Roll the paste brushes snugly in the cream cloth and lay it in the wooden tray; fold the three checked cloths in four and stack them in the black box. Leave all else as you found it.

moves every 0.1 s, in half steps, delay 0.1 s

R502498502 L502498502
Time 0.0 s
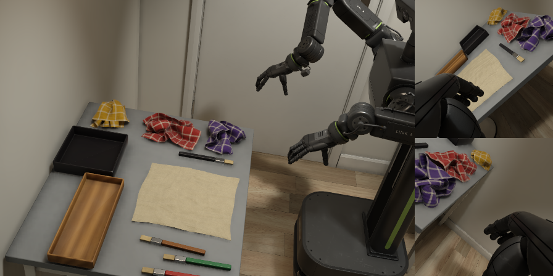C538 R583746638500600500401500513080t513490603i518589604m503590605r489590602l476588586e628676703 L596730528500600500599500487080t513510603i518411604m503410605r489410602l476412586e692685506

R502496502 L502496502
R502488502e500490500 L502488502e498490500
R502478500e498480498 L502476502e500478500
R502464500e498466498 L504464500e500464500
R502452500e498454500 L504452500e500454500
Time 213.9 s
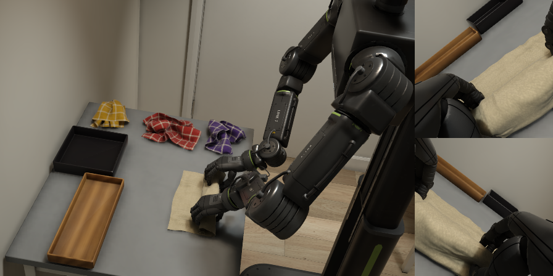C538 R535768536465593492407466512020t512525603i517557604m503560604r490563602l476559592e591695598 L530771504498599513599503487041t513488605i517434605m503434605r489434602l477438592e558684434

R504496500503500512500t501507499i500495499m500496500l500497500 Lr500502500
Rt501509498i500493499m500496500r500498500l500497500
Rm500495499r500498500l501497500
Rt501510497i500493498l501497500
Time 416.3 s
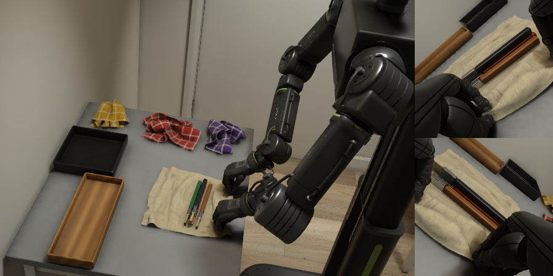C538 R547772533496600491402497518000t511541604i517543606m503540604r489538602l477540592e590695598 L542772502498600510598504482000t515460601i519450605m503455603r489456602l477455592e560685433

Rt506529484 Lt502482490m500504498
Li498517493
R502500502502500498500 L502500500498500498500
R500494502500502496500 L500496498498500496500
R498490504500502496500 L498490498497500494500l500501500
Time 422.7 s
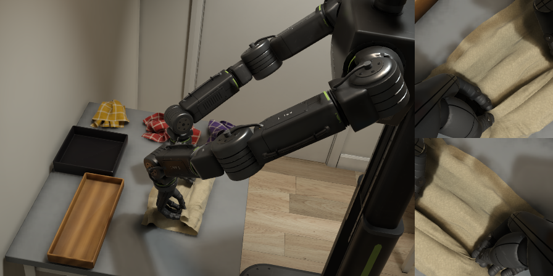C538 R517767538570566475435574513000t512543604i518544606m505541604r489538602l477540592e559682577 L512766506575566496565425487000t516459601i522450605m504456603r489457602l477456592e537673463

Rt505527485
Rt504518491i498487494m499496498r500503500l499502500 Lt499489494i495513495m499502499r500499500l500499500
Rt502502498i499496498m499502500r500507500l499505500 Lt498501501i496507498m499498501r500497500l500496500
Rt501489501i500503499m499507501r500509500l500509500 Lt497509504i497503500m499496502r500495500l499495500
Rt502487501i500504499l500508500 Lt498511504i499503500m500495502l500495500
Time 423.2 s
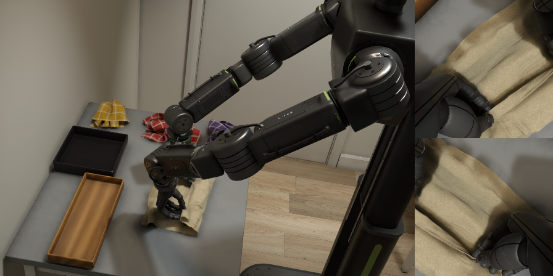C538 R517767538570566475435574513000t511542603i518545606m503542604r489542602l476543592e559681577 L512766506575566496565425487000t514460601i519450606m503456604r489455602l477453592e537673463

Rt502485501r500505500 Lt498511503
Rt502487502i499503500r500502500 Lt499505501l500499500
Rt500496500i500501500 Lt500501500
Ri500502500m500503500r500503500l500503500 Lt500501500i500498500m500498500r500498500l500498500
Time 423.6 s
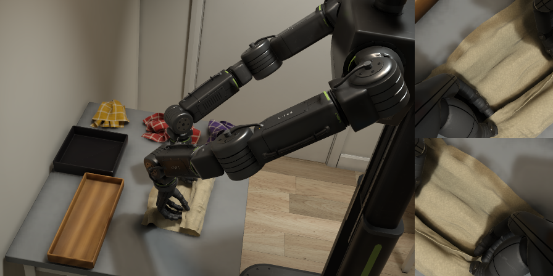C538 R517767538570566475435574513007t513529604i517549605m503547605r489548602l477550592e559681577 L512766506575566496565425487006t512471605i518452606m503452605r489452602l477450592e537673463

Rt499501500 Li500497500
Rr500502500 Lr500498500
hold
Rt500498500i500502500m500502500r500502500l500503500 Lt500501500i500499500m500499500r500498500l500498500
Rm500502500 Lt500502500i500498500m500498500r500497500l500497500
Lm500498500l500498500
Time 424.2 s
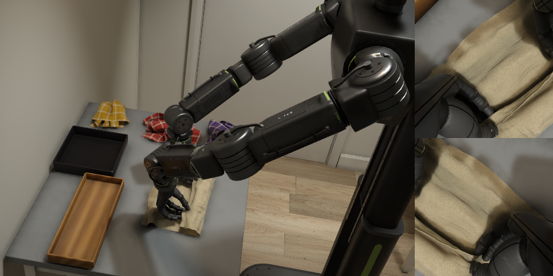C538 R517767538570566475435574513010t512528604i517551605m503551605r489551602l476553592e559681577 L512766506575566496565425487010t512472605i518449606m503449605r489449602l477447592e537673463

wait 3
Rt500498500i500502500m500502500r500502500l500502500 Lt500502500i500499500m500499500r500499500l500499500
R500496502500500504500 L500494500502500504500i500498500m500498500r500498500l500498500
R498492502501500508500t500497500i500503500m500503500r500503500 L496492500503498508500i500499500m500499500r500499500l500499500
R492488503501500512500t500497500i500503500m500503500r500503500l501502500 L490486499503498510500t501503500i500497500m500497500r500497500l500497500
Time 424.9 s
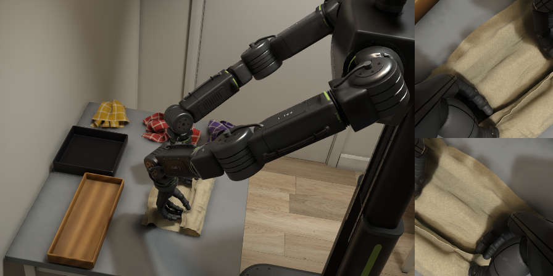C538 R517767538570567475434574513017t512525604i518554605m503554605r489554602l476557592e559681577 L512766506574567496566426487016t512475605i518446606m503446605r489445602l477444592e537673463

R489484505501502512500m500503500r500503500l501502500 L488484501505498513500t501501500i500499500m500499500r500499500l500499500
R489482507501502512500t500497500i500503500m500503500r500503500l500503500 L488482501505498513500t500504500i500496500m500496500r500496500l500496500
R491482505501502514500l500503500 L490482499505500515500t500501500i500499500m500499500r500499500l500499500
R500482502504502520500t500495500i500505500m500504500r500504500l500505500e508496543 L496482498504500520500t500506500i500494500m500494500r500495500l500494500e490478463
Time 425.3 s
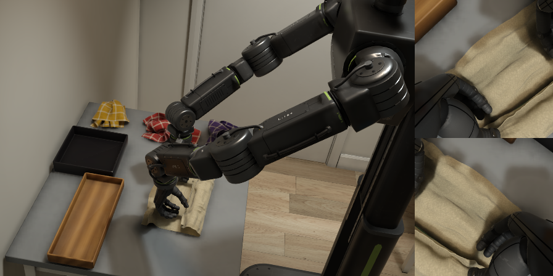C538 R515765538566571475430570514022t512522604i518557605m503557605r489558602l477559592e560681581 L509765506570571498570430486020t513477605i518444606m503444605r489443602l477442592e536672459

R508482497505500529500t500497500i500502500m500502500r500502500l500503500e515498552 L505484494505500527500t500501500i500499500m500499500r500499500l500499500e491474451
R521482492507500533500t500494500i500506500m500506500r500506500l500505500e522500558 L517484492507500533500t500506500i500494500m500494500r500495500l500494500
R531482487507500535500t501497500i500502500m500503500r500503500l500502500 L527484491509500535500t500501500i500499500m500499500r500499500l500499500
R540484484506500537500t501494500i500506500m500507500r500506500l500506500 L533486489508500537500t500506500i500494500m500494500r500494500l500494500
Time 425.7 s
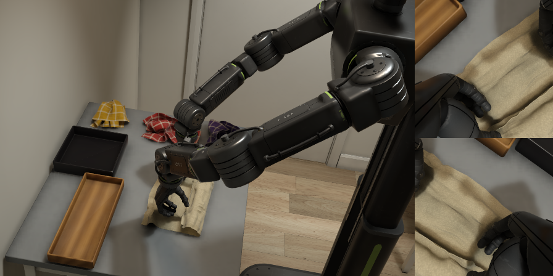C538 R515763538554581477420557517033t512516604i518563605m503562605r489563602l477565592e562681589 L509762505558581500580442485030t512482605i518439606m503439605r489439602l477437592e535668451

R542486482506500537500t500498500i500502500m500502500r500502500l500502500 L537486490508500537500t500501500i500500499m501500500r500499500l499500500
R540488482506500537500t500493500i500507500m500506500r500506500l500505500 L535490491508500537500t500506500i500495500m500495500r500495500l500495500
R538490486506500537500t500498500i500502500m500502500r500502500l500502499 L533492493508500537500t500501500i500499500m500499500r500499500l500499500
R533494489506500537500t500494500i500505500m500505500r500505500l500506499 L530496497509500535500t500506499i500494500m500494500r500494500l500496500
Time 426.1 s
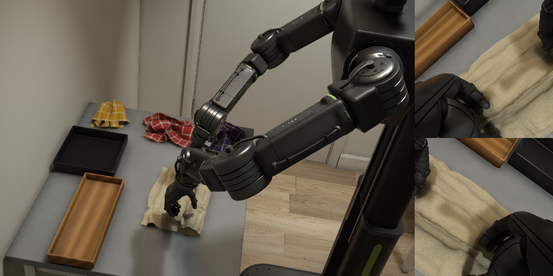C538 R521761536536591481410539519044t513511604i518568605m503568605r489568602l477570592e567683596 L514761504541591503590460482038t512486605i518435605m503435605r489435602l477433592e537666441

R531500493507500535500t500498500i500502500m500502500r500502500l500502500 L526498499509500535500t500501500i500499500m500499500r500499500l500499500
R527504495507500535500t500495500i500504500m500504500r500505500l500504500 L524504498509500535500t500506500i500494500m500494500r500494500l500494500
R524508496505500533500t500498500i500502500m500502500r500502500l500501500 L524508498509500535500t500502500i500498500m500498500r500498500l500498500
R522512496505500533500t500496500i500504500m500504500r500504500l501501500e530518501 L520510498509500535500t500507500i500493500m500493500r500494500l500494499
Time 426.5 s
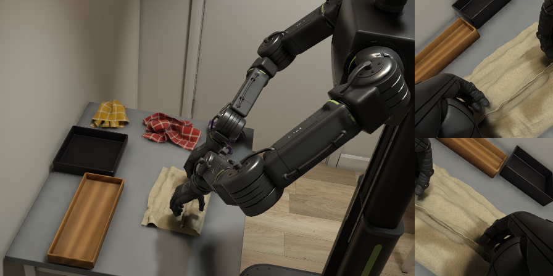C538 R524761535518597484404521520052t513507604i518572605m503572605r489572602l477574592e573686599 L517761503523597507596479481047t512490605i518431606m503431605r489430602l477428592e542670435

R518514498505500533500l501501500 L516512498507500533500
R512514499506500525500i500502500l500502500 L512514499506500525500r500496500e524524496
R508516499504500517500 L508516501504500517500m500499500
R504518500503500510500 L506518501503500510500l500501500
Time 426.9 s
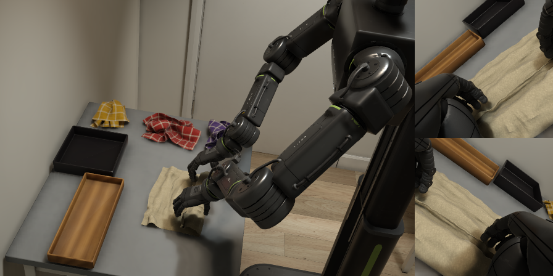C538 R526763534503599487402506520058t513504604i518575605m503575605r489575602l477576591e578689599 L519763503508599510598494481057t512496605i518426606m503425605r489426602l477424591e548675432

R502520500 L504520500
R502522500499500506500 L502520500501500506500
R504522498499500506500 L502522500l500501501
R504524500 L502524500499500506500
